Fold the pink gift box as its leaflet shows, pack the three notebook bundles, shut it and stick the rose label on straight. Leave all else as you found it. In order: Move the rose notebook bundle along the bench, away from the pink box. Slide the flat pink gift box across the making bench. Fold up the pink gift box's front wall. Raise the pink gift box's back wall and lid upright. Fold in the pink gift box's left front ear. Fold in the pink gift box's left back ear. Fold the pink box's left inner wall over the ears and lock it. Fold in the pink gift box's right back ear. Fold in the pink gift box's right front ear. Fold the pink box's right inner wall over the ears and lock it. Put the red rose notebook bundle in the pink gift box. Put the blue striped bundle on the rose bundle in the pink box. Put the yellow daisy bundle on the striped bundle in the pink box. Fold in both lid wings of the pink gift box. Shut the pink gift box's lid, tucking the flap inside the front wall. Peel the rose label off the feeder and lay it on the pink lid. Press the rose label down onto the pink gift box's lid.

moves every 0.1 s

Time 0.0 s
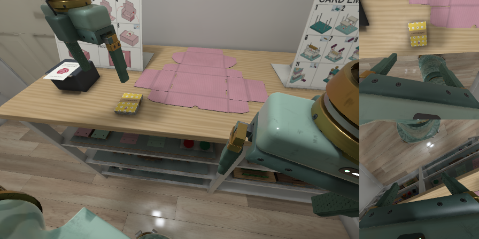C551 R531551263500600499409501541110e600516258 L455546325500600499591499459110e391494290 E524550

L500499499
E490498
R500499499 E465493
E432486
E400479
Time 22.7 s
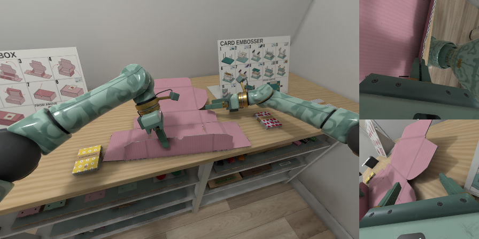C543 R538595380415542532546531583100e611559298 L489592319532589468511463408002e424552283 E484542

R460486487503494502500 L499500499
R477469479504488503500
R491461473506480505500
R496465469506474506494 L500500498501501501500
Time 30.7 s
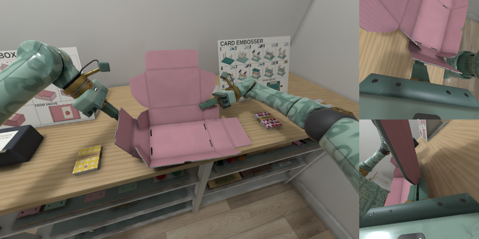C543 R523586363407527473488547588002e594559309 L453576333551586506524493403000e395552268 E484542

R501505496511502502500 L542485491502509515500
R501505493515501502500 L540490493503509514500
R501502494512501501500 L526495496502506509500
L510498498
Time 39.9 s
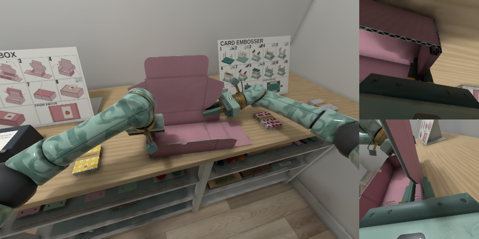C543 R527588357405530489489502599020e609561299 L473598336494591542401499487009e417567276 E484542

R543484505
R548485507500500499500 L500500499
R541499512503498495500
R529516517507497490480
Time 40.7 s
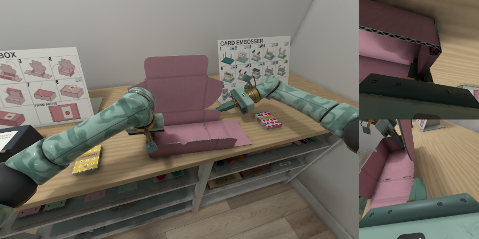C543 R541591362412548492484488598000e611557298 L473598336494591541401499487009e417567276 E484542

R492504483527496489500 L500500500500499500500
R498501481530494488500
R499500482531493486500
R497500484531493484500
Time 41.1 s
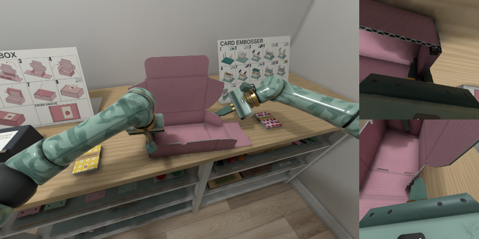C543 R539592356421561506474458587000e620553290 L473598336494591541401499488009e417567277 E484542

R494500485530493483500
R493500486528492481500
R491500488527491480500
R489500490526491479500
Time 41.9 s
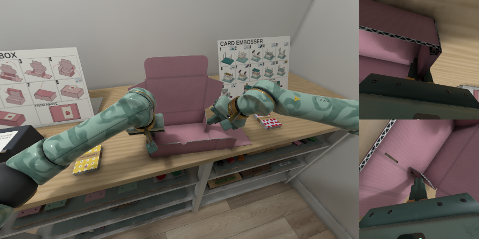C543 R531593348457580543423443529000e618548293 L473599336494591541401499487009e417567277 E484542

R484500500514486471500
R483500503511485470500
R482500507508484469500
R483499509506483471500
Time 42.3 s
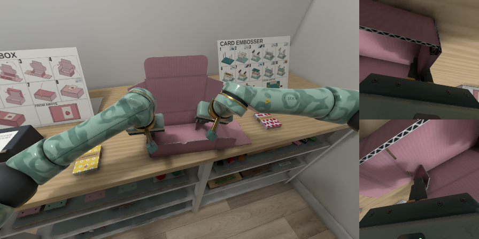C543 R524593349484584552402482498000e603544307 L473599336493591541401499486009e417567277 E484542

R495487497503488480500 L500500499
R510472479
R523472464493499497500
R529483457483500497500
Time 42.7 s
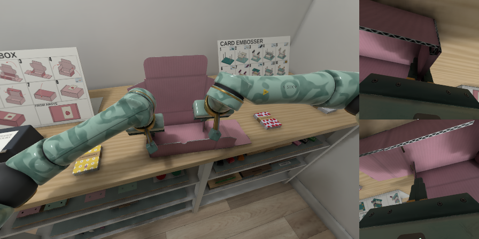C543 R526584342494586551401500487000e601535308 L473599336493591541401499486009e417567277 E484542

R531493455477500496500
R532498454475501496500
R531502457475501496500
R527506463476500497500
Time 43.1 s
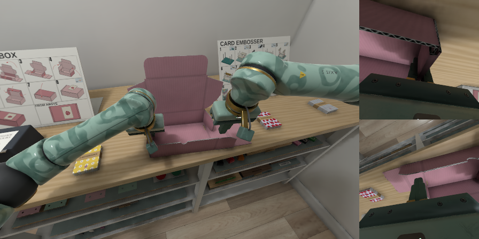C543 R538583324498598521401501488000e610533301 L473599336493591541401499487009e417567277 E484542

R520515476481500498500
R512523491488500498500
R505520508493500499500
R500510520
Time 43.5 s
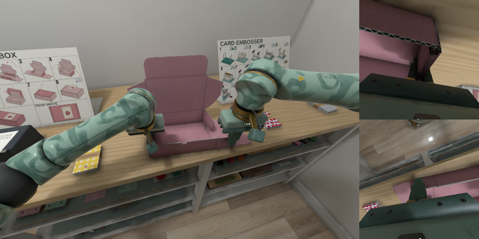C543 R544590319500600502401500487000e613536299 L473599336493591541401499486009e417567277 E484542

R493503526
R485500526
R478500520
R473500513
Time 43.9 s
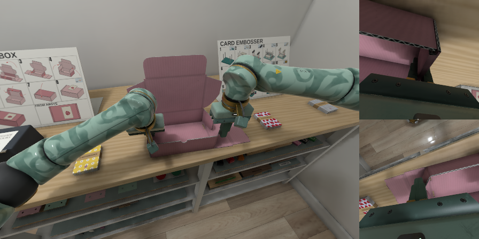C543 R539591330500600500401500487000e606536304 L473599336492591541401498485009e417567277 E484542

R470500504
R469499496
R473499487
R478499482
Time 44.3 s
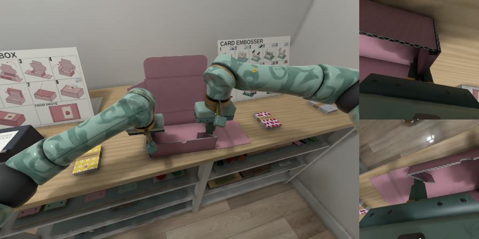C543 R527591329501600501401501487000e596536311 L473599336493591541401499487009e417567276 E484542

R487499485
hold
R499500498
hold
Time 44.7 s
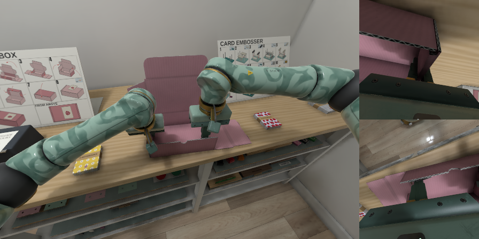C543 R523591325500600501401501487000e594536312 L473599336493591541401499487009e417567276 E484542

hold
R509482507499502501500
R519467514497505503500
R527472516492515507500
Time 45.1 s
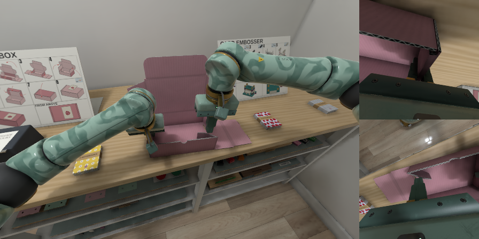C543 R528583329497600498400497493000e597533310 L473599336493591541401499486009e417567277 E484542

R531489514487524512500 L500500500500500499500
R535499514484529514500 L499499500501500494500
R536501515484530515500 L498499500501500490500
R535502514484530515500 L498499499501500492500
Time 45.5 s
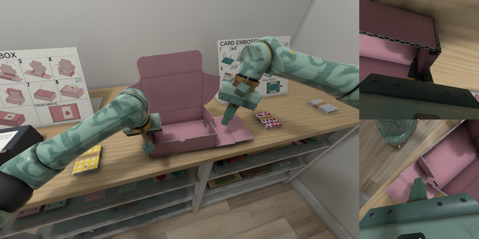C543 R541582334476596484406482530000e611538301 L472599336500591542401506487009e414569275 E484542

R535502514484531515500
R536502514484531515500 L501499499500500499500
R535502514484530515500 L500499500
R535503514484530515500
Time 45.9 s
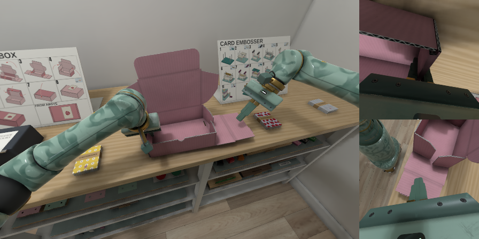C543 R557583341445581481439477576000e621543290 L472599336503591542401509487009e413570274 E484542

R534504514484529514500
R533511512487525512500
R530521510490519510500
R525535507494511505500
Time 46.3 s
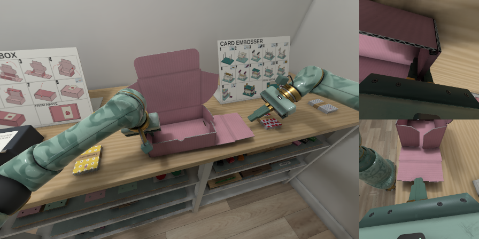C543 R569588345428569488469483594000e627545282 L472599336503591542401509487009e413570274 E484542

R518543505498504502500
R502532501
R487514498
R479502495
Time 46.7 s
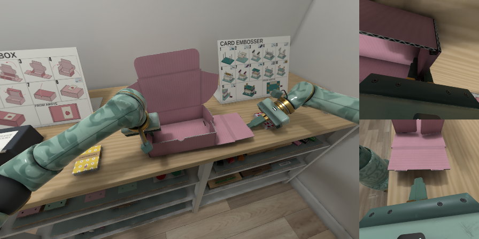C543 R570601346427567490472485595000e626548283 L472599336503591542401509487009e413570274 E484542

R478495495499502498500
R480476496491514492500 L501500499500500502500
R481457496484527485500 L501500499500500505500
R475452495484536482500 L502500499499500505500
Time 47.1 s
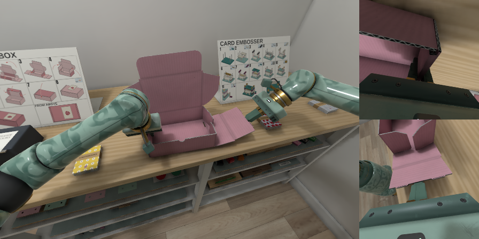C543 R562589344436576497497501600000e627545281 L472599336498591542401505486009e414569275 E484542

R468457494487539482500 L502500499499501504500
R463466493490541486500 L501500500499500504500
R458472493492543489500e487490520 L502500499499500503500
R458481493494544491500 L502500499500501502500
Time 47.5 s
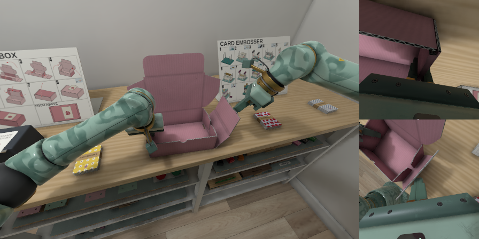C543 R546576342457588518554509584000e625541285 L473599337493591541401499486009e416567276 E484542

R460488495495544493500 L501500499
R466498496496543494529 L500500499500501500500
R475507498497540495500
R482515498497534496534
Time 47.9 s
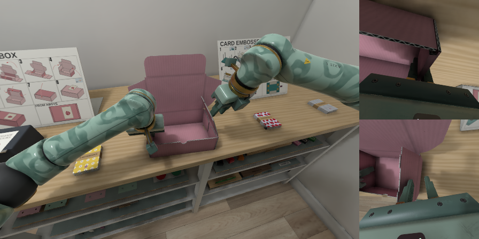C543 R533576341481593533592505539042e612539300 L473599336493591542401499487009e417567277 E484542

R487519498498527497500
R490521498499519497505
R493522500499513497500
R495522501500508498500
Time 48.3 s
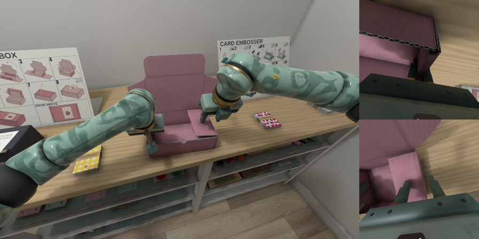C543 R529584341494594535599501515048e603540307 L472599337493591542401499486009e417567277 E484542

R497522503
R498522504501501500500
R499523507502500500500
R501523509503500500500
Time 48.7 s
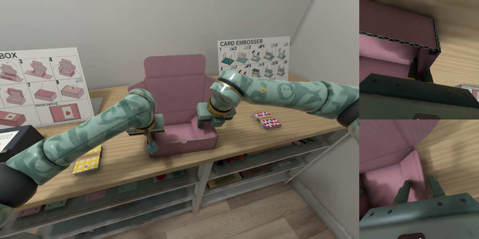C543 R528593343495593537599500514048e601544308 L473599336493591542401499486009e417567277 E484542

R502521510504500500500
R505516509504500501476
R509508506
R510501503501500500476
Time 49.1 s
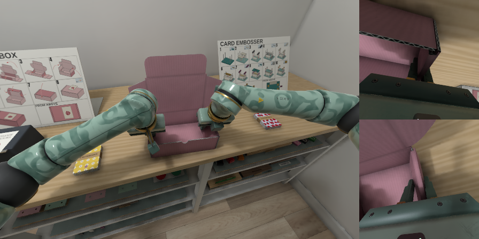C543 R530598345492591541599502514022e603548306 L473599336493591542401499486009e417567277 E484542

R509500502
hold
hold
hold
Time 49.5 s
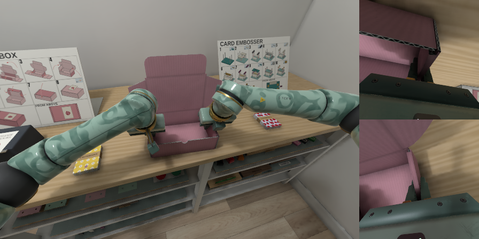C543 R531598346494591542599500514009e604547306 L473599337493591542401499486009e417567277 E484542

hold
R501506500
R499510500
R499513500e500503500
R500516500
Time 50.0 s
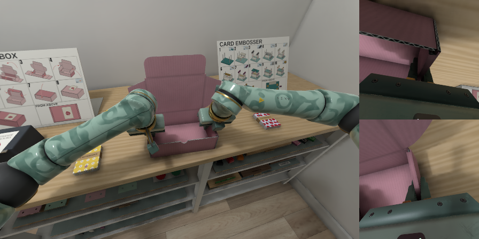C543 R530598346494591542599500515009e603547307 L473599337493591542401498485009e417567277 E484542

hold
R500515499
hold
hold
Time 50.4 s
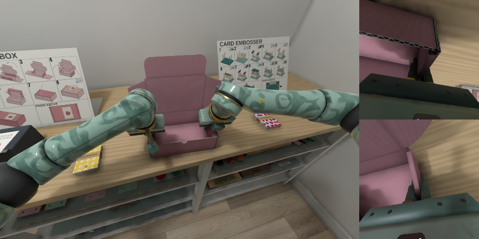C543 R530598346494590542599500515009e603547307 L473599337493591542401498486009e417567277 E484542

R500508499498501500513 L499499500499501499514
R500502499498501500517 L500498500499501499517
R500495499 L500494498
R501484495 L502488495
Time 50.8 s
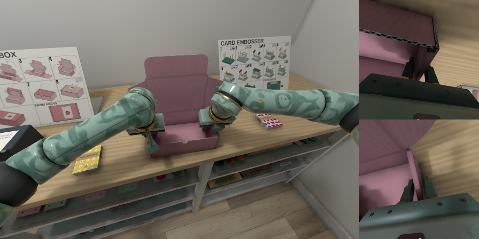C543 R531598345495591541599500514026e604547306 L473598336493591541401499486026e417566276 E484542

R503476489 L502478490
R503470486 L502469486
R504462483 L503460482500501500500
R506460480499500500500 L502456480500498500500
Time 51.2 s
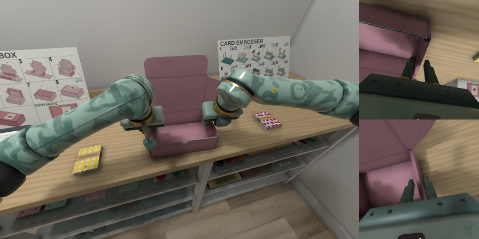C543 R532586340494591541599500514026e605541305 L474586331494591541401499487026e415557279 E484542

R519469482493500497500 L491458478497486497500
R534482486485500495500 L478463477495473493500
R543491489479500495500 L469470474494465491500e474451488
R547495488477500496500 L466475470494462490500e472455482
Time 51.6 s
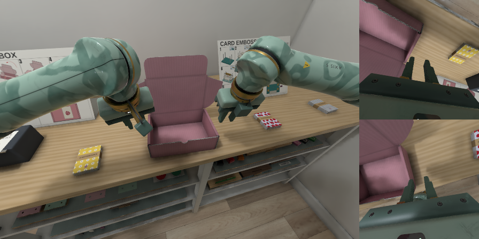C543 R543577334498597525599498514026e612535300 L466570322489593534410506456026e407537277 E484542

R548498488478500497500 L466479467494460490500e472457477
R544498489482500499500 L466480465495459491500e472458472
R528499493489500500500 L467481463497460491500e473462468
R511500497 L469482464499460490500e472468464
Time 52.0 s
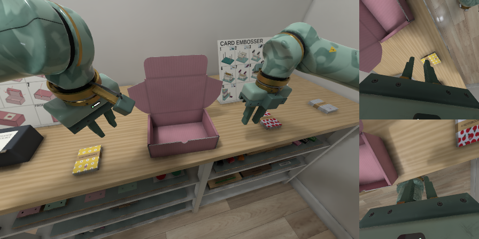C543 R560576330499600500599501514026e619535292 L453562308486596523449513415026e395520266 E484542

L470483467500461488500e472476462
L474485472500465488500e476484464
L485491483500478493500e485491477
Le496497493
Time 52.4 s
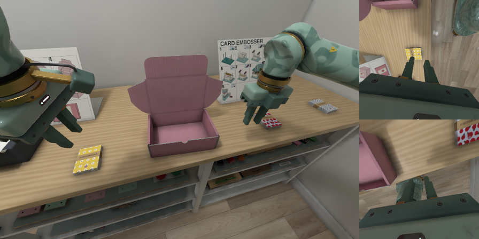C543 R560576330500600499599500514026e620535292 L443556297491598518495518402026e386513252 E484542

hold
L500500500
hold
hold
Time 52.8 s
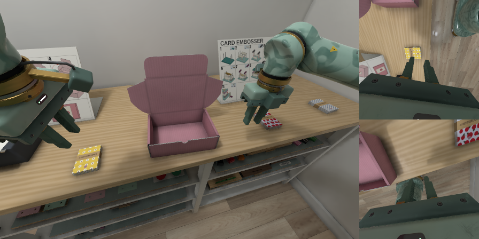C543 R560576330500600499599500514026e620535292 L443556297491598518496517402026e386513252 E484542

L499500500
hold
hold
hold
hold
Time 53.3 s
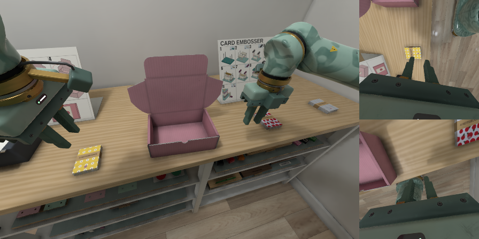C543 R560576330500600499599500514026e620535292 L443556297491598518496517402026e385513252 E484542

B502494497
B505484492
B508472485
B510462479
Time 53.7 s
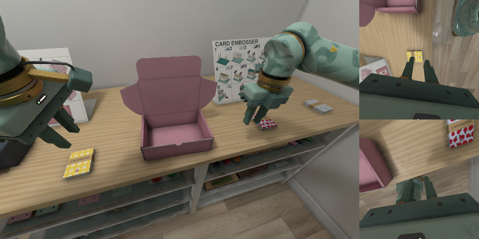C543 R560576330500600499599500514026e623535292 L443556297491598518496518402026e388513254 E484542

B513453474
B515445471
B517438468
B517435466
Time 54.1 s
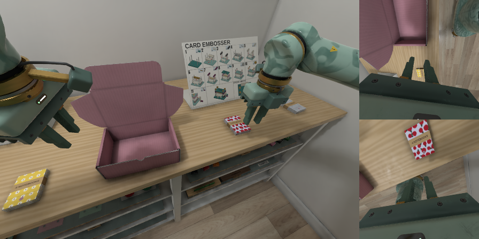C543 R560576330500600499599500514026e624535292 L443556297491598518496517402026e389513255 E484542

B518434464
B518434465
L500499499 B517437467
B515443470
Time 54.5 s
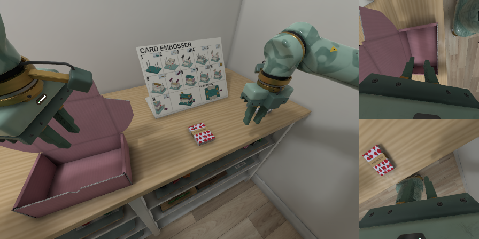C543 R560576329500600499599501514026e619535291 L442556297491598517496517402026e385513251 E484542

B513450473
B511459478
B509469483
B506480489
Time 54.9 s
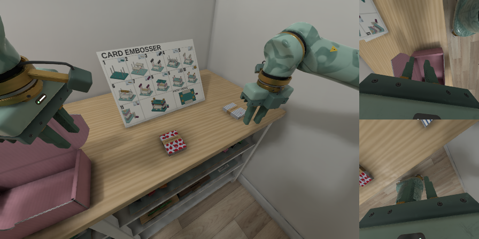C543 R560576329499600499599501514026e619535291 L442555297490598517496517402026e385513251 E484542

L498500498500500499500
hold
hold
hold
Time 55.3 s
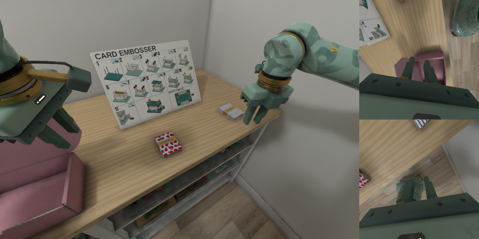C543 R560576330500600499599500514026e620535292 L442556297491598517496517402026e385513252 E484542

hold
hold
hold
R499502523494494499538 L510517509506488494528
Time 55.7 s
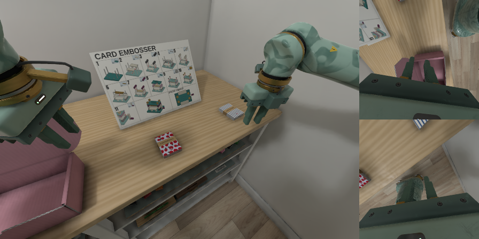C543 R560576330500600499599500514026e620535292 L442556297491598517496517402026e385513252 E484542

R498505546488487498540 L520534519513476489540
R497513560487483498540 L525542525514469486537
R499517561490482498538 L526537524513467485519
R504518561494481497500 L528532522511466484500
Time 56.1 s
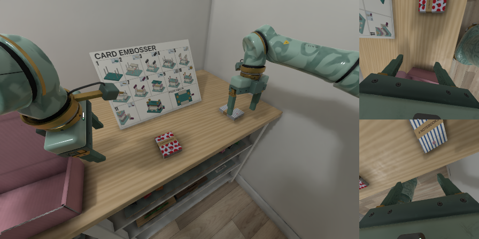C543 R560581351504598483594502534103e604532305 L451571305497595532538531413081e387521258 E484542

R506517560498481497500 L528529521509466483512
R507521554500484498500 L528525520507466483500
R507524544501488499500 L529520518505466484509
R505518526502493499500 L530516518502465485500e528505524
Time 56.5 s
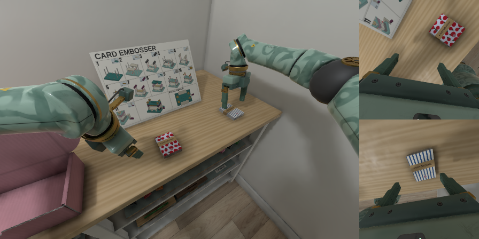C543 R563588371510598481585502553103e582533316 L461581313499591541576527441102e395526267 E484542

R502507510 L531513517499465485500e532504524
L531510515497465487500
R501499500 L532507514496464488500
L532504514494464489500
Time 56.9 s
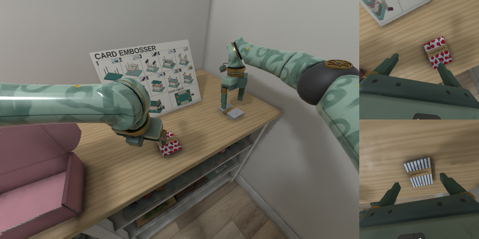C543 R563591376512598483583500556103e579534317 L474586320496592538599510486102e410525277 E484542

L532504514492465491500
L531508512490465493500
L529512510490468495500
L519509506493480496500
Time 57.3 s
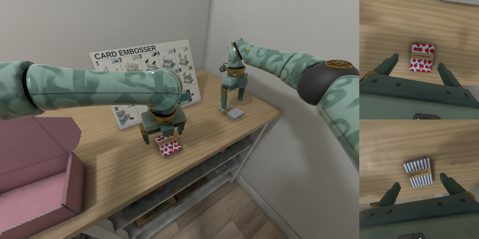C543 R564591376512598483583500556103e579534317 L486589326490597523593501537102e430523283 E484542

hold
hold
hold
R504509497 L498509501
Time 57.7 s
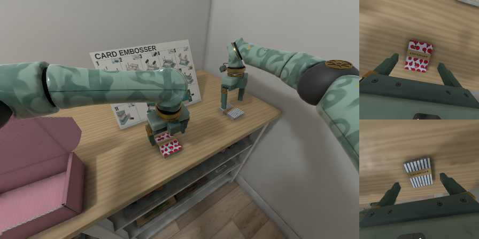C543 R564591376512598483583500556103e580534317 L490590327490598518588500547102e432524283 E484542

R506519495 L496519502500502500500
R505525496 L497525501
R502524498 L499524500
R500517499 L500517500
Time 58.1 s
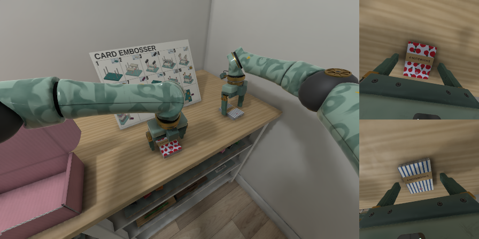C543 R565599374512598483582500557103e582539316 L488598328491598518589500546102e431530284 E484542

R500508499500500500460 L500508500501500500460
R500502500500500500460 L500502499501500500460
R500500499500500500475 L500500498500500500460
hold
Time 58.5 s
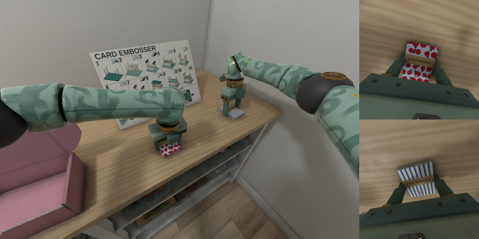C543 R565602375512598483582500557070e582540316 L488602328491598519589500546070e431531285 E484542

R500498499 L500498500
R500486499 L500486500
R499471497500497501500 L497471498
R495462487498486502500 L486458489
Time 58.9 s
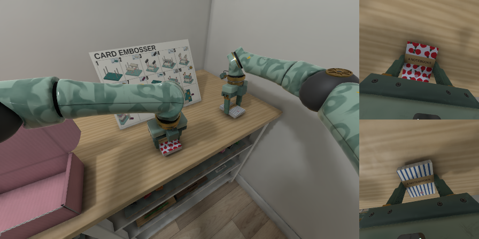C543 R565597374512598483582500558070e583537315 L488596328491598518589500546070e431527284 E484542

R490462474496474504500 L472454481
R486465464495466505500 L461457474e459470480
R484469457495463506500 L456460470500500501500e454472474
R485471455495462506500 L453463468e452475469
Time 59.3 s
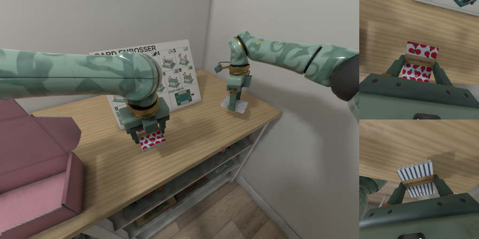C543 R560583361513598483549509587070e593528311 L474579318491598519589499545070e415515276 E484542

R487473458496465506500 L452464467
R492483473497478504500 L452466467
R497493489498491502500 L452465468
L454465469
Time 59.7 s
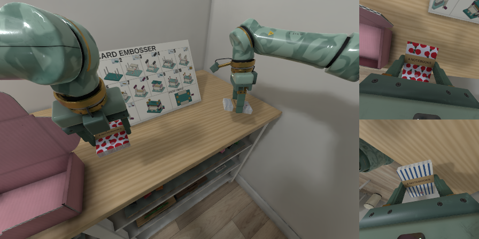C543 R556576350512598483517515597070e598524307 L455564305491598519589499545070e396507260 E484542

L459467472
L474479482
L490492493
L499499499
